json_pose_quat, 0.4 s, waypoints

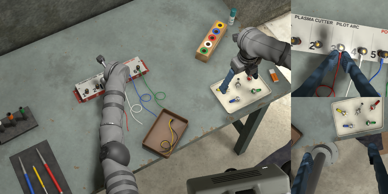R 470 -369 234, 0 0 -100, 0 -100 0, 124. L 776 26 45, 37 1 -93, 2 -100 0, 5. Camera -113 305 1624, 43 -21 -88, -45 -89 0
{"right": {"position": [0.470, -0.369, 0.234], "rotation": [0.000, -1.000, 0.000, 0.000], "gripper": 0.124}, "left": {"position": [0.776, 0.026, 0.045], "rotation": [0.002, -0.982, -0.010, -0.191], "gripper": 0.005}}

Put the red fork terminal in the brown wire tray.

{"left": {"position": [0.771, 0.025, 0.045], "rotation": [0.001, -0.981, -0.010, -0.192], "gripper": 0.000}}
